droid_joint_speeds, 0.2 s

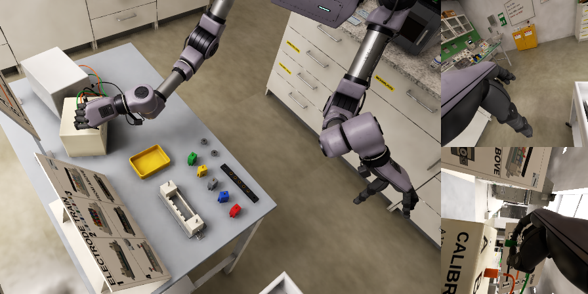R joints 22 9 54 -80 -38 36, 632 -476 178, 15 -89 -43, 97 4 25, 3, tips 16 32 108, 22 55 110, 5 45 63, -12 43 56, -28 40 51. L joints 28 3 94 -48 -109 83, 513 424 324, 21 20 -96, 22 -96 -15, 96, tips 15 12 123, 26 -105 124, 5 -106 125, -16 -106 122, -40 -102 103. Torso joints 655. Base. Camera 1057 148 1012, -56 -18 -81, -47 87 13

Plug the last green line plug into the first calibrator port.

[0.01, 0.00, -0.05, 0.11, 0.06, -0.08, 1.00, 0.000, 0.000, 0.000, 0.000, 0.000, 0.000, 0.000, 0.000, 0.000, 0.000, 0.000, 0.005, 0.000, 0.000, 0.000, 0.00, 0.00, 0.00, 0.00, 0.00, 0.00, 0.00, 0.000, 0.000, 0.000, 0.000, 0.000, 0.000, 0.000, 0.000, 0.000, 0.000, 0.000, 0.000, 0.000, 0.000, 0.000, 0.000, 0.000, 0.000, 0.00]
